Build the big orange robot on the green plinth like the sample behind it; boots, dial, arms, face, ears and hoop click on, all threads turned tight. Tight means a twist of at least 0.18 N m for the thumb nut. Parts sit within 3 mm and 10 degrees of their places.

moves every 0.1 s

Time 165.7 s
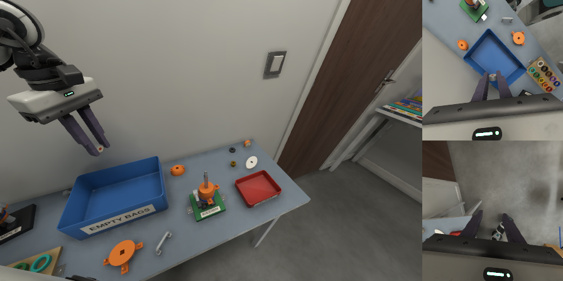C540 R630572291500600499512499401058e634521215 L424569321500600500473500404023e374533279 E513540

B500500560
B500500551
R501500499 B500500541
B500500530
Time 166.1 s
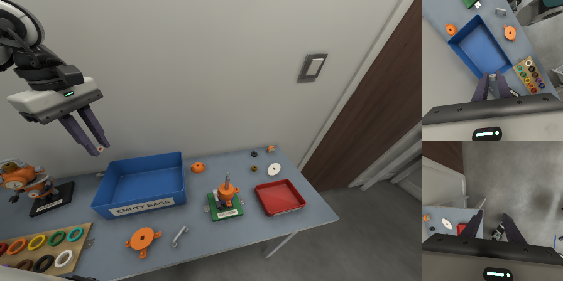C540 R630572291500600499512499401058e634522217 L424569321500600500473500404023e374533277 E513540

L501499501 B500500517
R501500499 L502499501
hold
hold
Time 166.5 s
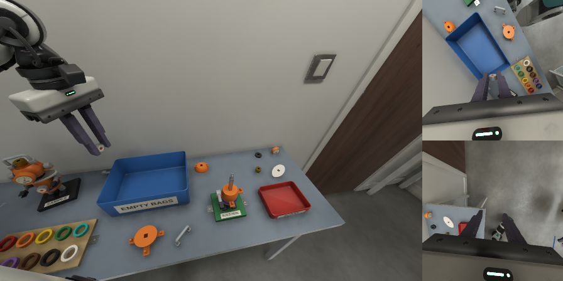C540 R630572290500600500512500401058e634522218 L424569322500600500473500404023e373533276 E513540

hold
hold
hold
L506492499500502500500
L514486497500505500500
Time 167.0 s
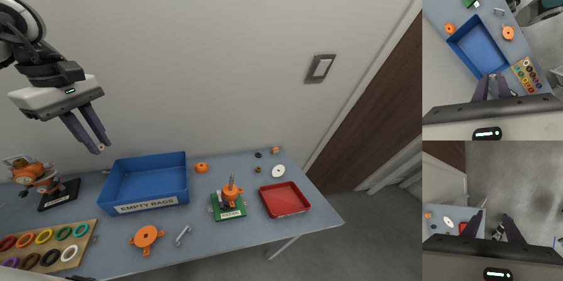C540 R630572290500600500512500401058e634522218 L426567321500600500471500404023e374532277 E513540

L531488494500510500500
L545495490500515500500e518486523
L552499489500518500500
L554499489500518499500e527482527
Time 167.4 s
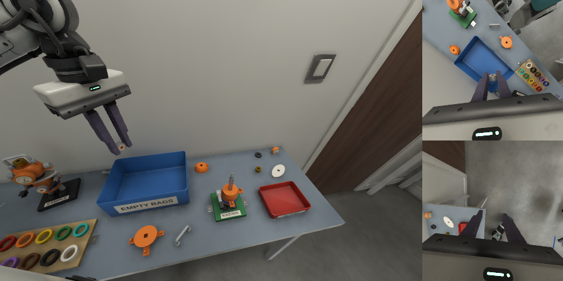C540 R630572290500600500512500401058e634522218 L445564317499600500450500414023e381527287 E513540

L554500489499518499500e530482527
L554501489500518499500e534484527
L554502489500518499500
L554502489500518499500
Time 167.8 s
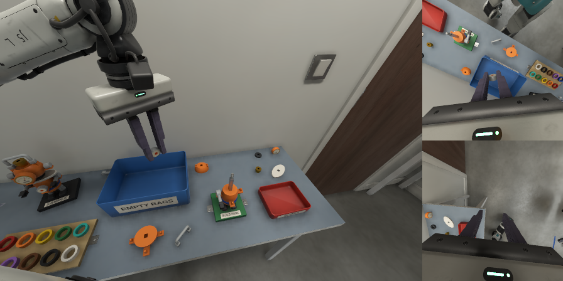C540 R630572290500600500512500401058e634522218 L469565313499600500428499430023e396520299 E513540

L554501489500518499500
L553502489500518499500
L553506489500517499500e547493517
L552510490500517499500
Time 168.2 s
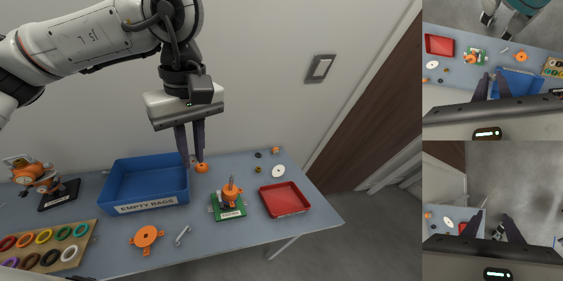C540 R630572290500600500512500401058e634522218 L492567308499600500412499452023e417517309 E513540

L550516490500517499500
L547524491500516499500
L540534492500514499500
L533541493500511499500
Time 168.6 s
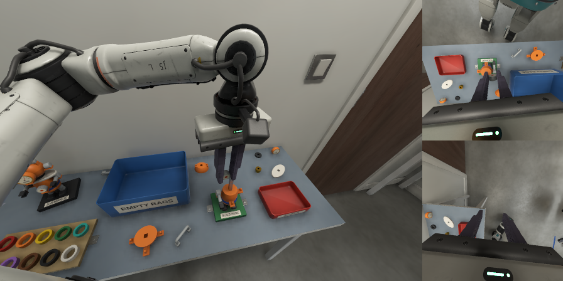C540 R630572290500600500512500401058e634522218 L511579304499600499404499473023e436520314 E513540

L524547496500508499500
L516549498501505499500e514522504
L509543499501503499500e506519503
L503533499e502516502
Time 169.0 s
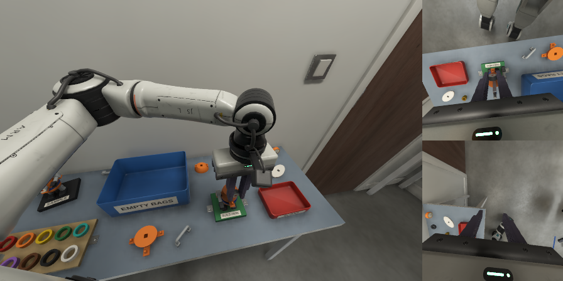C540 R630572290500600500512500401058e634522218 L518598303500600500402500480023e444530316 E513540

L500518499e500509501
L500505500
hold
hold
L499509501
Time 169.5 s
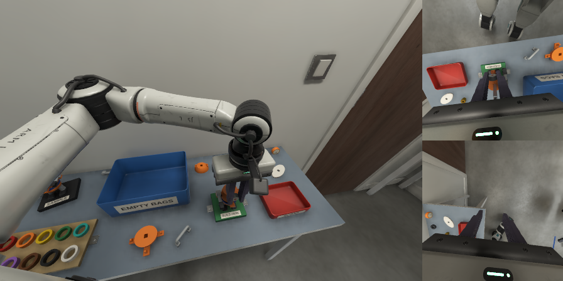C540 R630572290500600500512500401058e634522218 L518601303500600500402500480023e444532316 E513540

L499517502500501501500
L499516502
L500510501
L500507500
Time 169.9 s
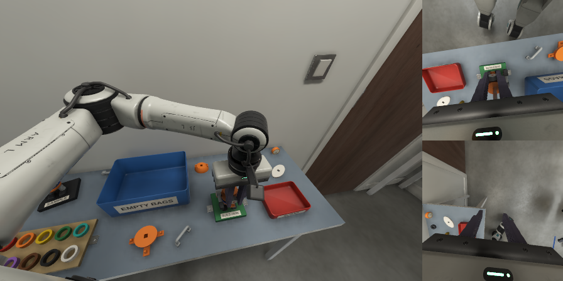C540 R630572290500600500512500401058e634522218 L517607303499600500402499481023e444535316 E513540

L500507500
L500508500
L500508500
L500505500
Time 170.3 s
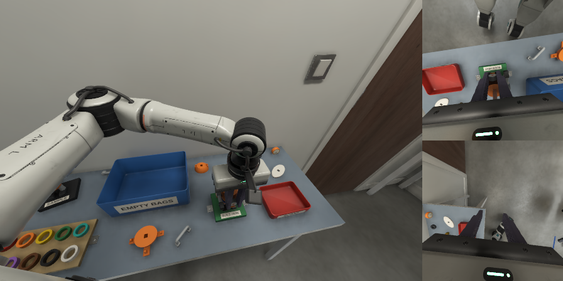C540 R630572290500600500512500401058e634522218 L517611303499600500402499481023e444537316 E513540

hold
hold
L500504500
L500507500500499499500
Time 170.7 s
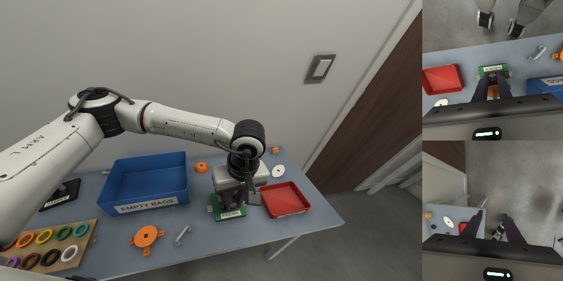C540 R630572290500600500512500401058e634522218 L518611303500600501402500480023e444537316 E513540

L500507500
L500508499
L500507499
L500506499
L500503499
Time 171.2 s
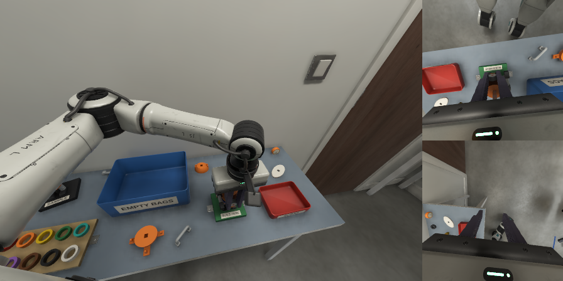C540 R630572290500600500512500401058e634522218 L518612304500600501402500480023e444537316 E513540

L500500499
hold
hold
L500500499500500500512
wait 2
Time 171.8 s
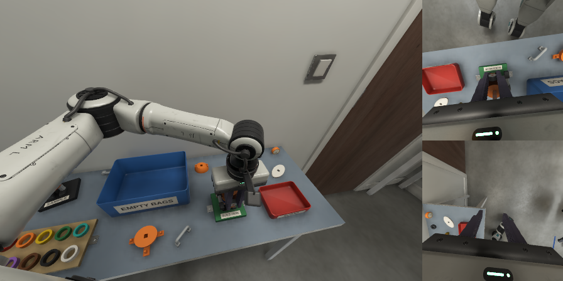C540 R630572290500600500512500401058e634522218 L517611303500600501402500480023e444537316 E513540

hold
hold
hold
L500497501
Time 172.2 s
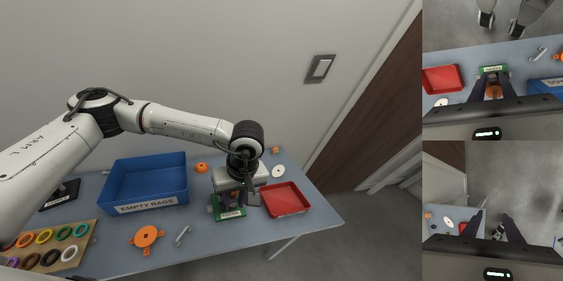C540 R630572290500600500512500401058e634522218 L517611303500600501402500480035e444537316 E513540

L500486501
L500472500
L500457500
L498446501
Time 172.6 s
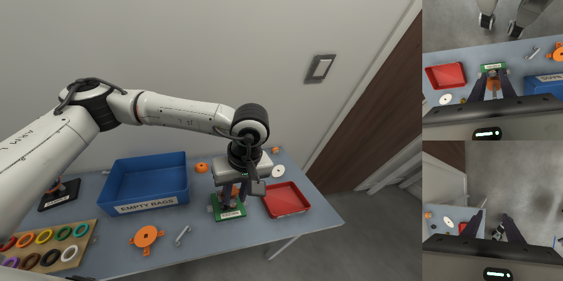C540 R630572290500600500512500401058e634522218 L517600303500600501402501480035e443532316 E513540

L486447506501500500500
L470457511501500501500
L453476516502500501500
L443494520503500501500e444497491
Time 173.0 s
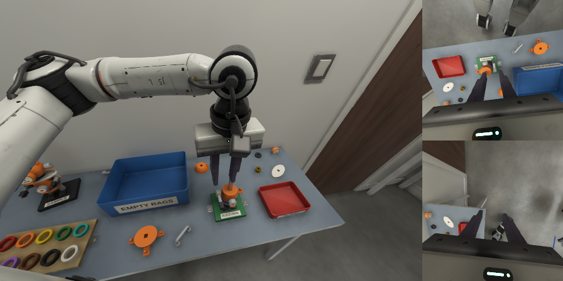C540 R630572290500600500512500401058e634522218 L505582307500600503402501480035e431523314 E513540

L438502522503500501500
L438503522503500501500
L438502522503500502500
L437503522503500502540
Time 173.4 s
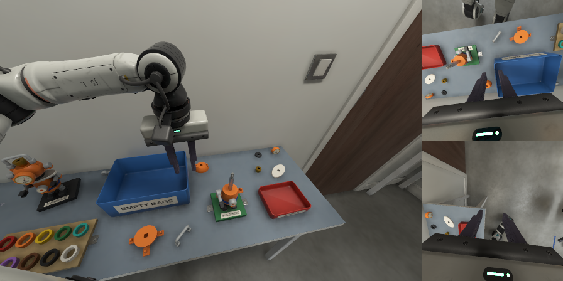C540 R630571290500600500512500401058e634522218 L479582317499600508402501480035e405526306 E513540

L438503522503500502540
L438502523503500502540
L438502523503500501540e459508463
L438502522503500501529
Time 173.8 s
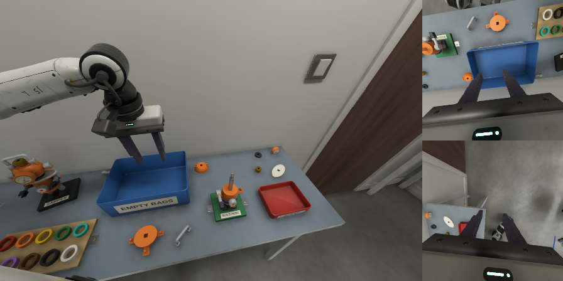C540 R630572290500600500512500401058e634522218 L451583327499599512402501480070e384531291 E513540

L438502522504500502500
L438502522504500502500
L438502522503500501500
L438502522503500501500
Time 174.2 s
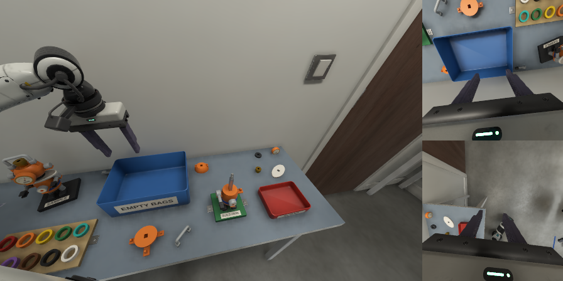C540 R630572290500600500512500401058e634522218 L424584336498599517402501480078e372536275 E513540

L439502523504500502500
L439502523504500502500
L439505522504500501500
L443512520503500501500
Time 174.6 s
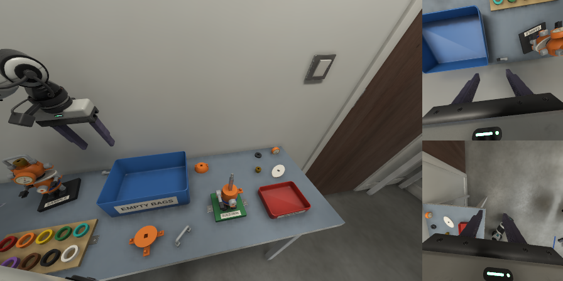C540 R630572290500600500512500401058e634522218 L397586345497598521402501481078e368538265 E513540

L461532515
L481552508502500501500
L495561504
L500559501501500501500
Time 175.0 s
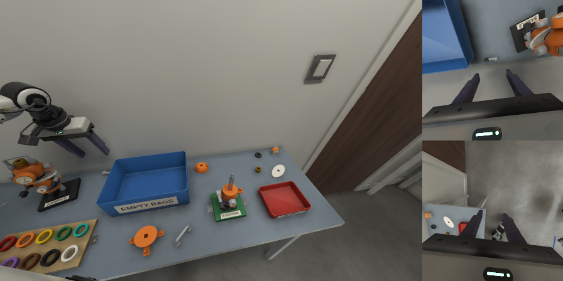C540 R630572290500600500512500401058e634522218 L385605349496597524402500481078e367540262 E513540

L502548500
L502534500
L501517500
L501505500
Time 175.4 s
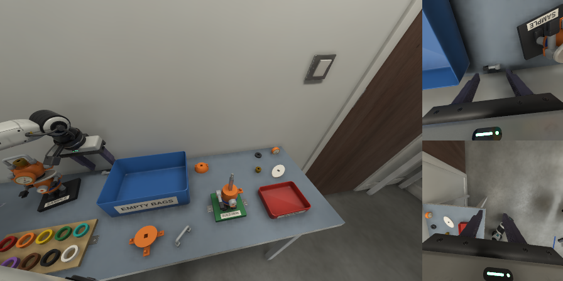C540 R630572290500600500512500401058e634522218 L386620349495597524402500481078e367541263 E513540

hold
hold
L500507501500499500491
L500513501500498500500
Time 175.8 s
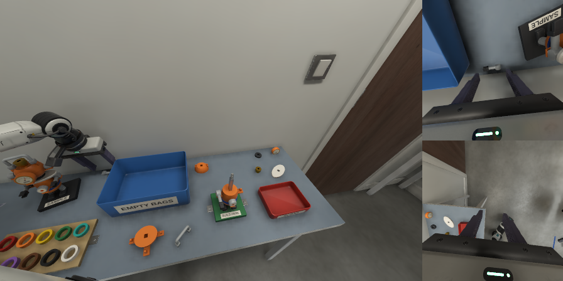C540 R630572290500600500512500401058e634522218 L386622350495597524402500480078e367541263 E513540

L500518501500498500500
L500519500
L500516500
L500511500
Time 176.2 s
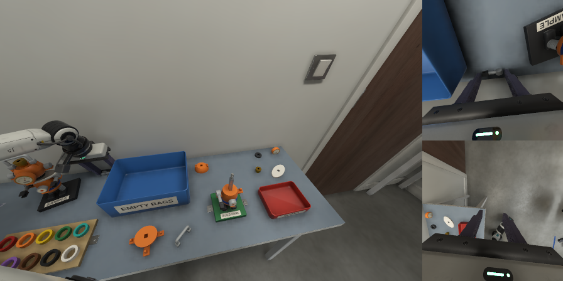C540 R630572290500600500512500401058e634522218 L386630350495597524402500478069e368542265 E513540

L500506500
hold
L500500500
L500500500500500500478
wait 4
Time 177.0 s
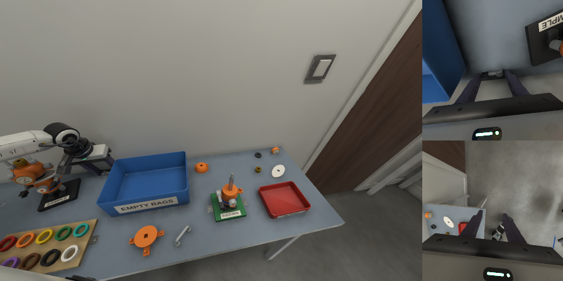C540 R630572290500600500512500401058e634522218 L386631350495597524402500478069e368542265 E513540

hold
hold
hold
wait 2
L500487500
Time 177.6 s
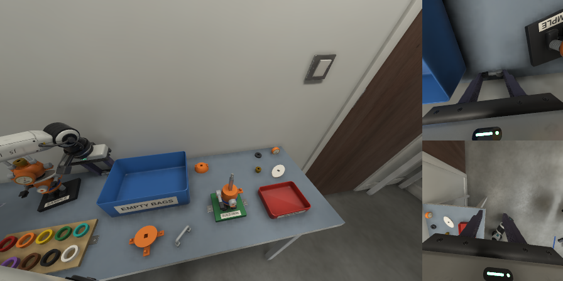C540 R630572290500600500512500401058e634522218 L386630350495597524402500478059e368542265 E513540

L500472500
L500456500
L501444500
L501436500
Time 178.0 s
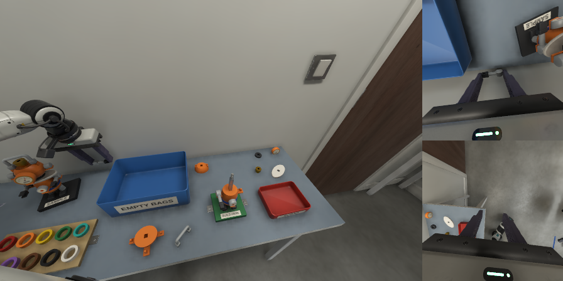C540 R630572290500600500512500401058e634522218 L386609350495597524402500478059e367540262 E513540

L505436498500502500500
L525449492499508500500
L546465487499514500500
L559480483500519500500
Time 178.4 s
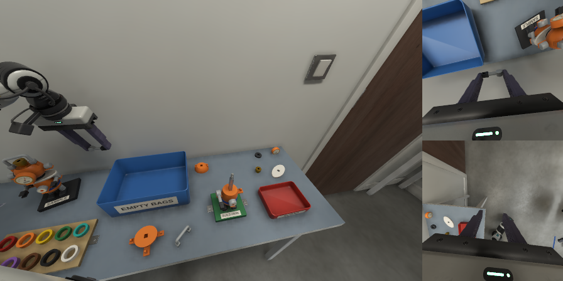C540 R630572290500600500512500401058e634522218 L399589346498597525400500493059e367539263 E513540

L565490481500521500500
L567494480499522500500
L568494480499522499500e510497522
L568494480499522499500e513495526
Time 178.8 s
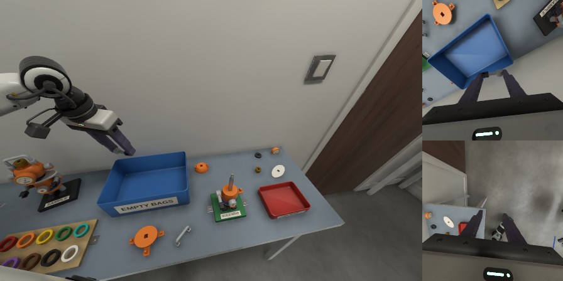C540 R630572290500600500512500401058e634522218 L429586337506597524403499526059e370539270 E513540

L567494479499522499500e516495530
L567494479500522499500e522495535
L567493480500522499500e527493538
L567493479499521499500
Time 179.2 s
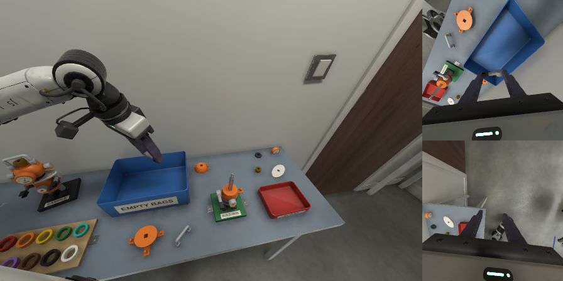C540 R630572290500600500512500401058e634522218 L458583328513597520417499556059e379536286 E513540

L566493479499521499500
L566494479500522499500
L566493479500522499500
L566493479500521499500e552489532
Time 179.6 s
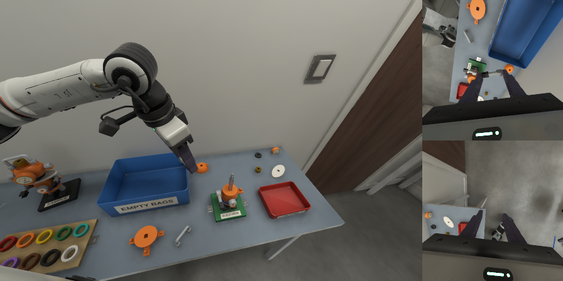C540 R630572290500600500512500401058e634522218 L487580319519597515439500579059e398533303 E513540

L566493479500521499500
L566493479500522499500
L566494479500522499500
L563501480500520499500
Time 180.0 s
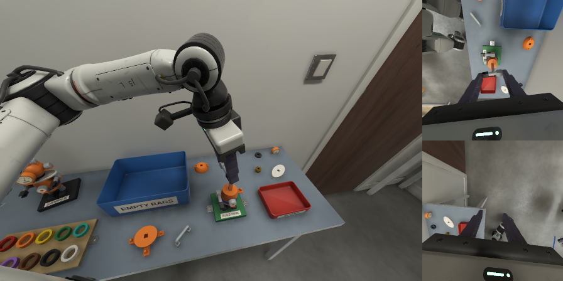C540 R630572290500600500512500401058e634522218 L515577310522597508468500595059e424529314 E513540

L557513482500518499500
L536535489500512499500
L514551496
L502549500e496524502
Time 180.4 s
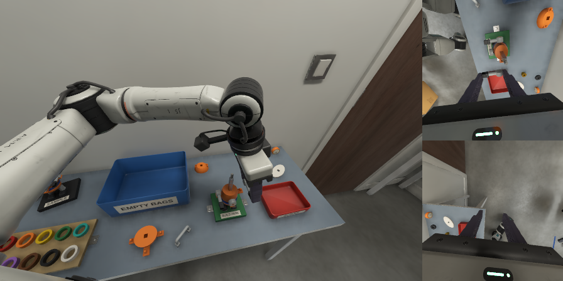C540 R630572290500600500512500401058e634522218 L528594306523597504482500598059e439536316 E513540

L499537500500500499500
L499520500
hold
hold
hold
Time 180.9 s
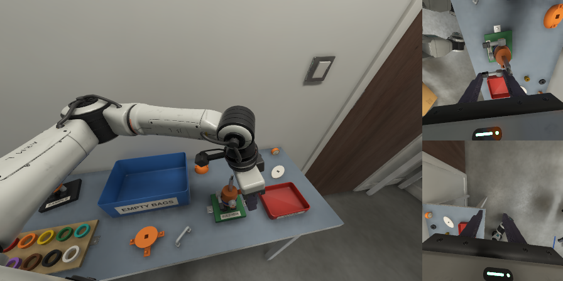C540 R630573290500600500512500401058e634522217 L528602306524597504482500598059e438542316 E513540

hold
L499502506
L498504511
L498504511
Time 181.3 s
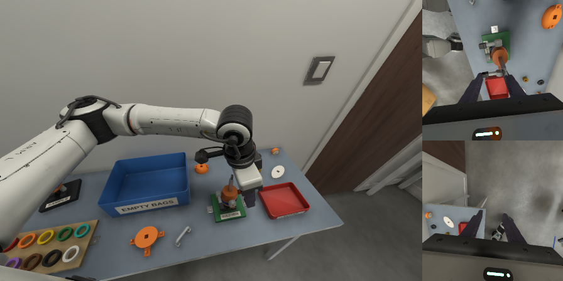C540 R630573290500600500512500401058e634522217 L528603309524597504482501598059e437542316 E513540

L498504507
L499505503
L500506501
L500507500
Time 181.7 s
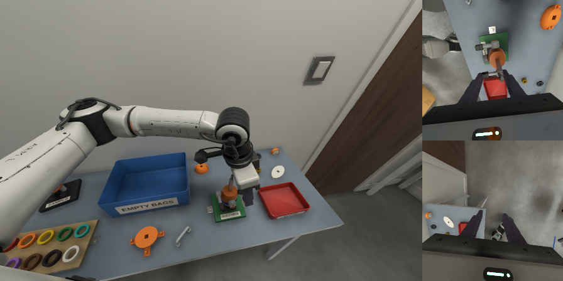C540 R630573290500600500512500401058e634522217 L527606310524597504482500598059e436543316 E513540

L500507500
L500508500
L500508500
hold
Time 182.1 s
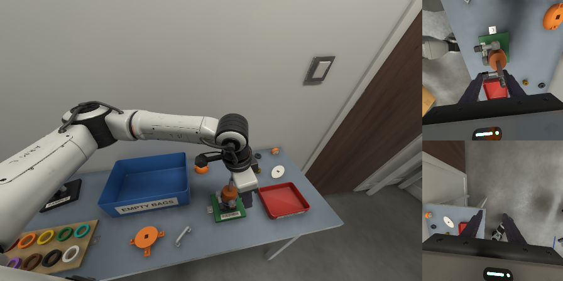C540 R630573290500600500512500401058e634522217 L527609310524597504482500598059e436545316 E513540

hold
hold
L500504500
L500507500
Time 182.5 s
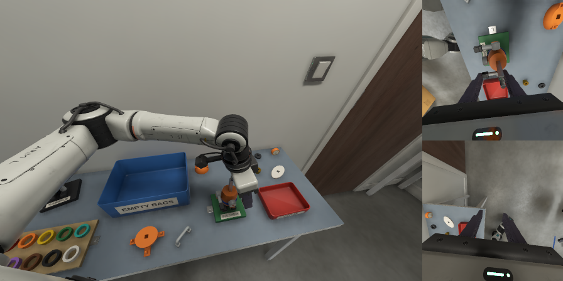C540 R630573290500600500512500401058e634522218 L527609310524597504482500598059e436545316 E513540

L500507500
L500508500
L500507500
L500506500
L500503500
L500500500
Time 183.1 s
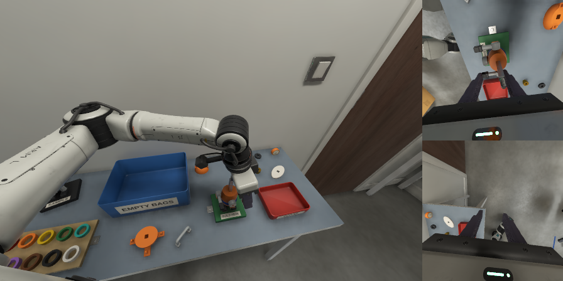C540 R630573290500600500512500401058e634522217 L527609310524597505482500598059e437545316 E513540

hold
L500500500
hold
hold
L500500500500500500512
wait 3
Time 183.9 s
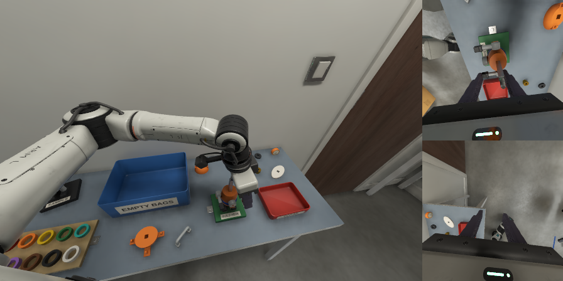C540 R630573290500600500512500401058e634522217 L527609310524597504482500598059e436545316 E513540

hold
hold
R497498503500499500500 L499493500
R492495509500497500500 L497481500500499500500
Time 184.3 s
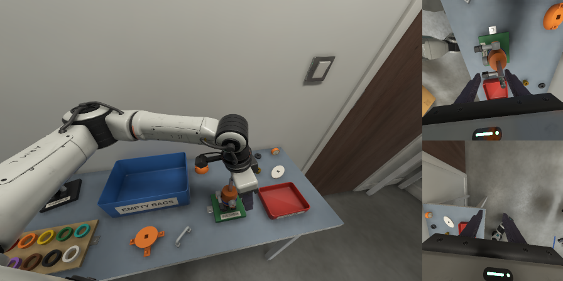C540 R629573291500600500513500401058e634522218 L527608310524597504482500598071e436545316 E513540

R483501520500494500500 L485473498500497501500
R473515532500490500500 L467474496499494503500
R465527541500487500500 L454481496499492505500
R462532545500486500500 L448487495499490505500
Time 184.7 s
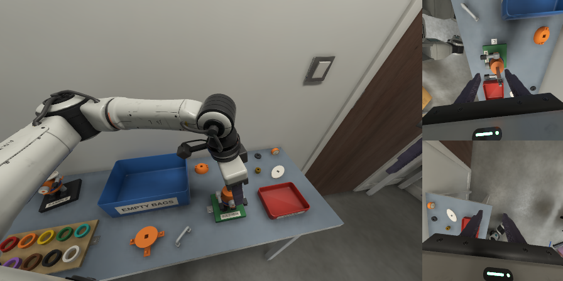C540 R619578303500600499527499404058e631518230 L515598309520598506474500597071e427539315 E513540

R461534546501486500506 L446491494498490505500
R461534545501486500500e480500547 L446494493497490505500
R461534545501486501500e476503547 L445496493497490506500
R462534545501487501500 L445496494498490506500
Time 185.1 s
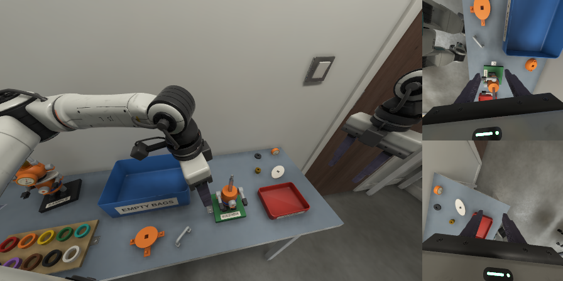C540 R602593323500600499546499411064e622519252 L491594306513599505459500591071e409537309 E513540

R462535545501487500500 L445497494498490505500
R462536545502486500500 L445497493497490505500
R464537543502487500500 L445497493497490505500e460498469
R467539541501488500500 L446497493497490505500e461498465
